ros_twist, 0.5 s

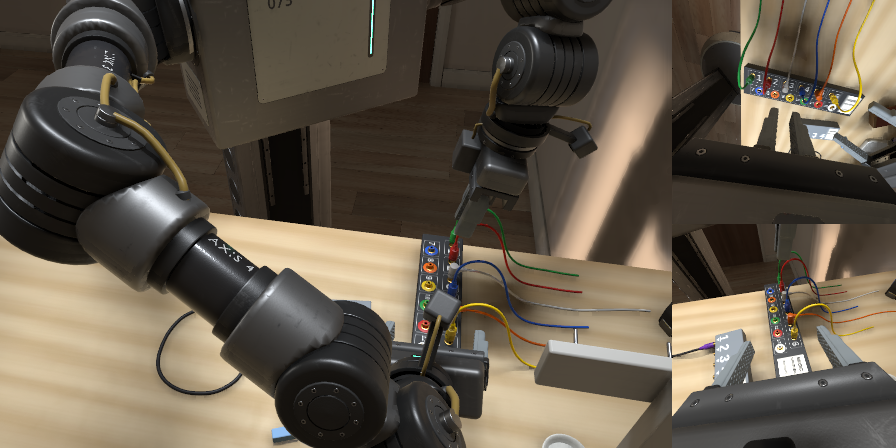R 535 -67 89, -60 62 -51, 65 75 14, 88. L 437 41 141, -12 -16 -98, 79 -61 0, 17. Base. Camera 798 -320 586, -65 33 -68, 46 89 0

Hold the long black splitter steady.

right_twist: {linear: {x: 0.021, y: 0.003, z: -0.034}, angular: {x: 0.00, y: 0.36, z: 0.13}}
right_gripper: {position: 0.088}
left_twist: {linear: {x: 0.000, y: 0.000, z: 0.000}, angular: {x: 0.00, y: 0.00, z: 0.00}}
left_gripper: {position: 0.017}
cmd_vel: {linear: {x: 0.000, y: 0.000}, angular: {z: 0.000}}
